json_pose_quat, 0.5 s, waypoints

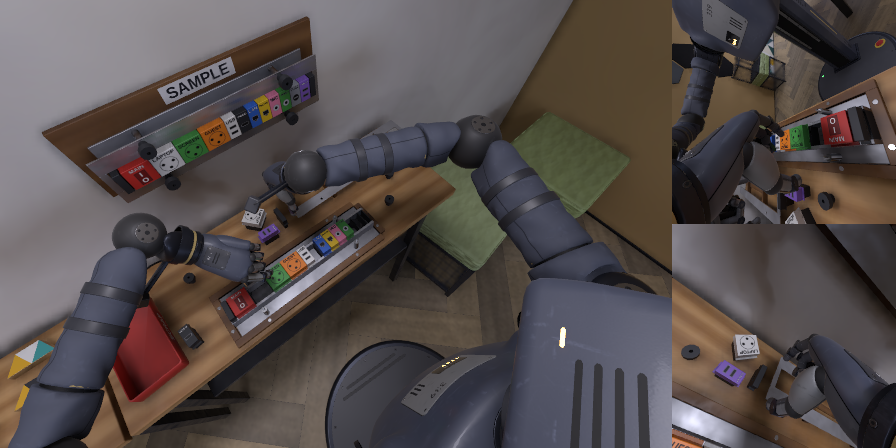R 595 28 95, 0 0 -100, 99 11 0, 44, tips 15 7 124, 16 87 125, 7 44 74, -10 40 66, -21 39 60. L 484 161 99, 24 -36 -90, 83 55 0, 45, tips 14 -6 124, 15 -88 125, 7 -44 74, -10 -41 64, -22 -40 58. Base. Camera 181 132 711, 41 -25 -88, -54 -84 -2
{"right": {"position": [0.595, 0.028, 0.095], "rotation": [0.000, -0.668, -0.744, 0.002], "gripper": 0.044, "thumb": [0.015, 0.007, 0.124], "index": [0.016, 0.087, 0.125], "middle": [0.007, 0.044, 0.074], "ring": [-0.010, 0.040, 0.066], "little": [-0.021, 0.039, 0.060]}, "left": {"position": [0.484, 0.161, 0.099], "rotation": [0.195, 0.462, 0.859, -0.105], "gripper": 0.045, "thumb": [0.014, -0.006, 0.124], "index": [0.015, -0.088, 0.125], "middle": [0.007, -0.044, 0.074], "ring": [-0.010, -0.041, 0.064], "little": [-0.022, -0.040, 0.058]}, "base": [0.000, 0.000, 0.000]}

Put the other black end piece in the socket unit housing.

{"right": {"position": [0.594, 0.045, 0.075], "rotation": [0.001, -0.669, -0.744, 0.001], "index": [0.016, 0.088, 0.125]}, "left": {"position": [0.540, 0.338, 0.099], "rotation": [0.192, 0.225, 0.954, -0.044], "ring": [-0.010, -0.040, 0.066], "little": [-0.021, -0.039, 0.059]}}
